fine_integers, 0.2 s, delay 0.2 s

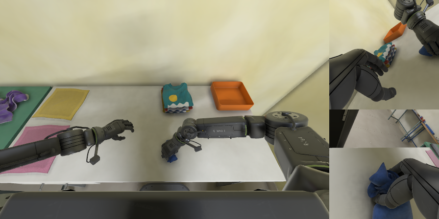R 293 -26 794, 0 0 -100, -52 86 0, 15, tips 12 21 105, 18 49 106, 3 49 106, -11 43 102, -23 44 92. L 353 164 919, 21 -27 -94, -60 72 -34, 36, tips 13 -15 104, 18 -63 105, 3 -64 105, -11 -64 102, -23 -65 92. Base. Head 0 54. Camera 126 1 1423, 58 0 -81, 0 -100 0
29259,-2617,79435,8412,-30224,-27,1538,1236,2118,10459,1757,4901,10558,346,4930,10559,-1081,4274,10215,-2339,4428,9201,35320,16439,91872,-10194,28087,-5006,3559,1259,-1520,10422,1766,-6324,10546,341,-6353,10515,-1086,-6361,10183,-2292,-6548,9167,0,0,0,-16,9483

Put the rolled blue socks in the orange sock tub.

29231,-2765,79884,8379,-30255,-7,38,1259,2459,10391,1745,4655,10481,349,4831,10525,-1066,4186,10175,-2302,4493,9194,35320,16435,91862,-10193,28085,-4990,3548,1248,-1532,10422,1762,-6319,10548,329,-6383,10498,-1083,-6366,10179,-2290,-6509,9216,-10,19,0,-14,9480
